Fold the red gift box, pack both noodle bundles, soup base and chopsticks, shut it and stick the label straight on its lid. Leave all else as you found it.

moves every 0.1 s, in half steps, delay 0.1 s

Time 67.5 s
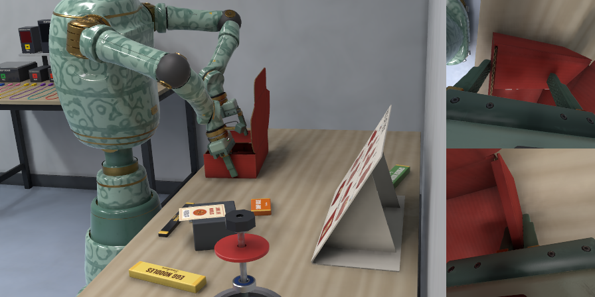C519 R498678694532594493478500402009e462581644 L496664748522598496595478479097e502570807

L509526537507534523500
L509516542504562502506
L512510544502578490500e490514549
L520510543503582488512e489516552
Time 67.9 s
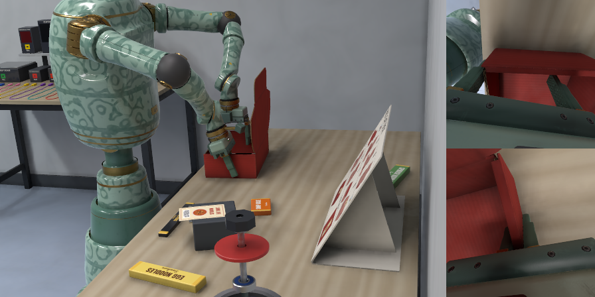C519 R498678694532594492478500403009e462581644 L498670753504600499590496456098e501571812

L527510537506582483500
L533508529508578477500e491510533
L539504521509576476500e490514531
L542502518512576475500e491510524
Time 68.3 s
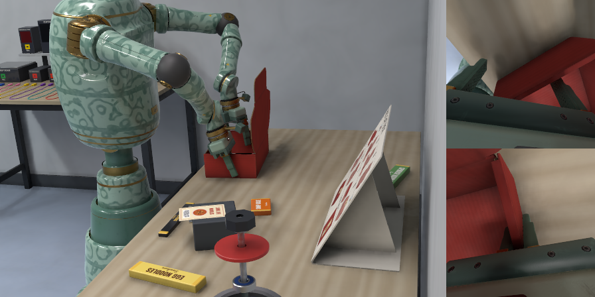C519 R498678694532594493478500402009e462581644 L503671760515599496548490413110e499574821

L545500513516576472500e491512520
L542498505516570470500e495510511
L529500494513550477500e500506496
L516502481509530486480
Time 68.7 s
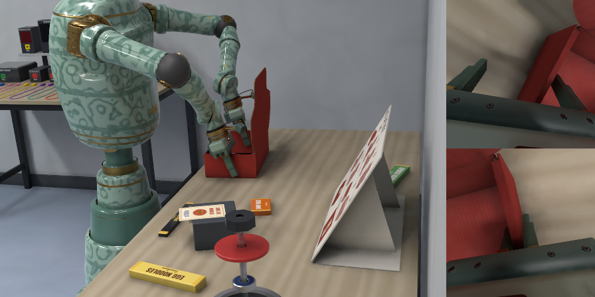C519 R498678694532594492478500402009e462581644 L511671762532595493493495400110e497576825

L504506473505514494500
L499510471504504497460
L496512471502498501471
L494512475500498500464
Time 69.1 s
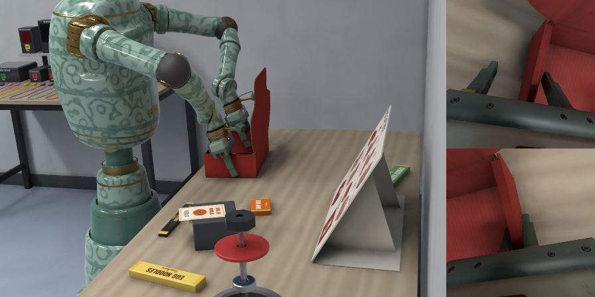C519 R498678694532594492478500402009e462581644 L513672757537593491478500403068e498578820

L496510485
L503506504502500501486
L502502505
L503500508503498499490
